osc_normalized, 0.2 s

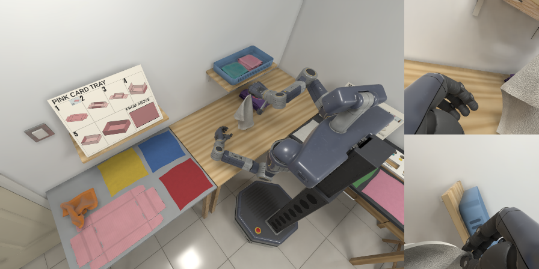R 515 -30 373, 50 -38 -77, 86 31 41, 0, tips 16 41 123, 20 55 127, 5 52 124, -12 48 122, -28 50 109. L 479 142 145, 4 -88 -47, -100 0 -9, 35, tips 15 -22 124, 21 -72 126, 4 -72 125, -13 -72 122, -28 -75 109. Base. Camera -67 754 1225, 47 -34 -81, -56 -83 2

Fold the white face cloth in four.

[0.003, -0.007, 0.001, 0.000, 0.002, -0.014, 1.00, 0.000, 0.000, 0.000, 0.000, 0.000, 0.000, 0.000, 0.000, 0.000, 0.000, 0.000, 0.000, 0.000, 0.000, 0.000, -0.004, -0.026, 0.002, 0.002, 0.005, 0.043, 0.27, 0.000, 0.000, 0.000, 0.000, 0.000, 0.000, 0.000, 0.000, 0.000, 0.000, 0.000, 0.000, 0.000, 0.000, 0.000, 0.000, 0.000, 0.000]
